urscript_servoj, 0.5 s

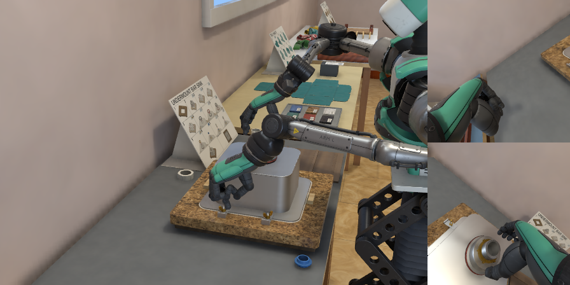R joints 105 35 -99 122 58 -82 90, 443 -29 1021, 0 -1 -100, 100 0 0, 78, tips 15 0 124, 21 93 126, 4 93 125, -13 94 122, -27 92 108. L joints 105 103 -102 124 69 -57 32, 421 414 1003, 1 0 -100, -100 -9 -1, 0, tips 22 -44 81, 17 -48 125, 6 -43 75, -10 -40 66, -22 -38 60. Torso joints 290. Base. Camera 168 1330 1513, 28 -89 -36, -95 -30 0
servoj([1.8276, 0.6142, -1.7234, 2.1254, 1.0185, -1.4349, 1.5732]) # right
rq_move(47) # right
set_thumb([0.015, 0.000, 0.124]) # right
set_index([0.021, 0.093, 0.126]) # right
set_middle([0.004, 0.093, 0.125]) # right
set_ring([-0.013, 0.094, 0.122]) # right
set_little([-0.027, 0.092, 0.108]) # right
servoj([1.8346, 1.7950, -1.7758, 2.1619, 1.2002, -0.9963, 0.5559]) # left
rq_move(255) # left
set_thumb([0.022, -0.044, 0.081]) # left
set_index([0.017, -0.048, 0.125]) # left
set_middle([0.006, -0.043, 0.075]) # left
set_ring([-0.010, -0.040, 0.066]) # left
set_little([-0.022, -0.038, 0.060]) # left
set_torso([0.290])
set_base([0.000, 0.000, 0.0000])

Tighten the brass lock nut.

servoj([1.8213, 0.6535, -1.7266, 2.1498, 1.0108, -1.3781, 1.4931]) # right
rq_move(48) # right
set_thumb([0.015, 0.001, 0.125]) # right
set_index([0.021, 0.093, 0.125]) # right
set_middle([0.004, 0.093, 0.126]) # right
set_ring([-0.013, 0.093, 0.122]) # right
set_little([-0.028, 0.096, 0.107]) # right
servoj([1.8349, 1.7954, -1.7753, 2.1640, 1.1985, -0.9978, 0.5577]) # left
set_thumb([0.021, -0.044, 0.081]) # left
set_middle([0.006, -0.043, 0.074]) # left
set_little([-0.023, -0.038, 0.060]) # left
